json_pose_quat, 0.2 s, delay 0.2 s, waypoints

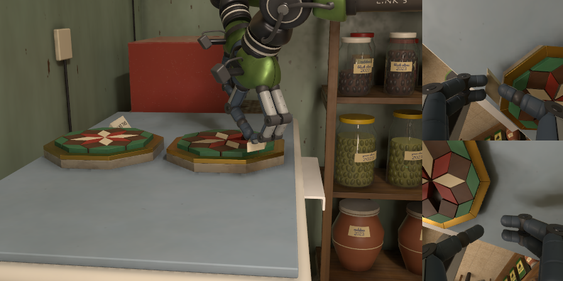R 471 -138 104, 0 0 -100, 48 -88 0, 23, tips 0 -21 129, 12 19 131, -12 19 131. L 422 120 73, 0 0 -100, 69 -72 0, 14, tips 0 16 129, 12 -15 131, -12 -16 131. Base. Camera 373 928 273, 14 -96 -24, -99 -14 -2
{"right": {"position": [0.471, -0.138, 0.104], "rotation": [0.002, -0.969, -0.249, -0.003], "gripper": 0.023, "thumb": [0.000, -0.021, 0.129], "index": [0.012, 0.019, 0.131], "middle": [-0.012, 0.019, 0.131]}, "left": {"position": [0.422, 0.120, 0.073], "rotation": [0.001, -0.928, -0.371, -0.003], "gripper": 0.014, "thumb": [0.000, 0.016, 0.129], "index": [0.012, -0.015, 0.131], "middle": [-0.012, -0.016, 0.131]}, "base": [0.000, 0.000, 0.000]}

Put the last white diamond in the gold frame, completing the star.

{"right": {"position": [0.475, -0.195, 0.104], "rotation": [-0.001, -0.985, -0.175, -0.003], "thumb": [0.000, -0.020, 0.129], "index": [0.012, 0.018, 0.131], "middle": [-0.012, 0.018, 0.131]}, "left": {"position": [0.440, 0.054, 0.074], "rotation": [0.001, -0.979, -0.206, 0.000], "gripper": 0.000, "thumb": [0.000, 0.011, 0.127], "index": [0.012, -0.012, 0.129], "middle": [-0.012, -0.012, 0.129]}}
